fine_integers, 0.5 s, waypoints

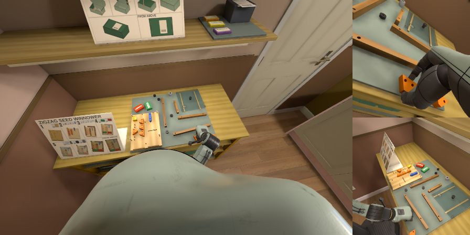R 368 -290 39, 0 0 -100, 93 -36 0, 19, tips 20 28 148, 20 80 150, 8 52 89, -13 48 80. Base. Head -20 57. Camera 96 -24 830, 52 -19 -84, -34 -94 0
36832,-29028,3861,25930,17700,34,1867,1982,2826,14837,2042,8005,15007,825,5202,8915,-1345,4812,7960,0,0,0,-3502,9898

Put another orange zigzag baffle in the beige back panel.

36915,-28728,5319,25918,17715,-12,149,2106,4040,14658,2222,6739,14718,826,5204,8518,-1345,4812,7548,3,0,2,-3498,9898
